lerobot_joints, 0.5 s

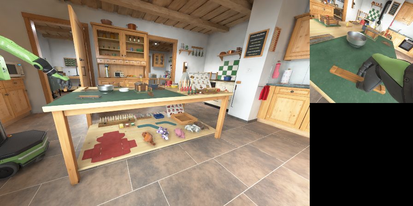R joints -45 129 78 22 140, 581 -448 850, 1 22 -98, 100 -5 -1, 15, tips 14 30 124, 24 59 126, 7 61 125, -11 43 56. Torso joints 519. Base. Camera 689 -1643 988, 56 78 -27, 82 -58 2
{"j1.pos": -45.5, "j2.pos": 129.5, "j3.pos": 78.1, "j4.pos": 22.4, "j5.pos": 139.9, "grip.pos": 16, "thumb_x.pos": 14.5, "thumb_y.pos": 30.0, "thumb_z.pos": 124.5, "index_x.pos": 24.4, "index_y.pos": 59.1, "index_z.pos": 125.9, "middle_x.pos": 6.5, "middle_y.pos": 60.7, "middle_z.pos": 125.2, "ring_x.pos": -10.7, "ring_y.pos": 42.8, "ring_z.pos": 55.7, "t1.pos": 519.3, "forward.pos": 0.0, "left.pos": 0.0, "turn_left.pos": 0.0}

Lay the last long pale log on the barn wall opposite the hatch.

{"j1.pos": -45.8, "j2.pos": 129.4, "j3.pos": 78.4, "j4.pos": 21.7, "j5.pos": 139.8, "grip.pos": 0, "thumb_x.pos": 16.9, "thumb_y.pos": 47.3, "thumb_z.pos": 119.3, "index_x.pos": 22.3, "index_y.pos": 48.6, "index_z.pos": 122.2, "middle_x.pos": 5.8, "middle_y.pos": 54.2, "middle_z.pos": 122.3, "ring_x.pos": -10.8, "ring_y.pos": 42.8, "ring_z.pos": 55.6, "t1.pos": 577.1, "forward.pos": 0.0, "left.pos": 0.0, "turn_left.pos": 0.0}
